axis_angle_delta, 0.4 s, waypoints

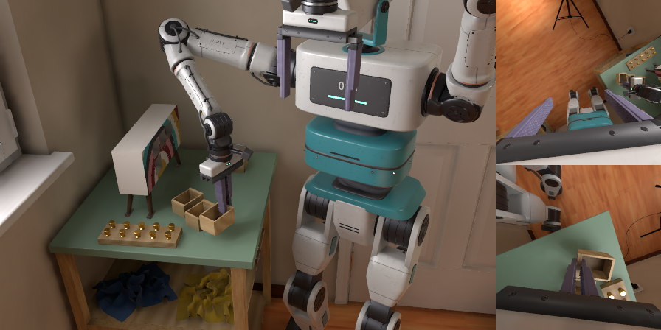R 273 -297 839, 0 1 -100, 100 -9 -1, 9. L 372 28 1275, 0 0 -100, 0 -100 0, 128. Base. Camera 1173 422 1630, -71 -50 -49, -56 83 -4

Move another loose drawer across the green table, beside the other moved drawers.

right position: 0.0 -0.1 -2.9; rotation: -0.06 -0.84 -0.55 0.3; gripper: 0.0
left position: 0.0 0.0 0.0; rotation: -0.76 0.62 0.20 0.1
base: 0.0 0.0 0.0
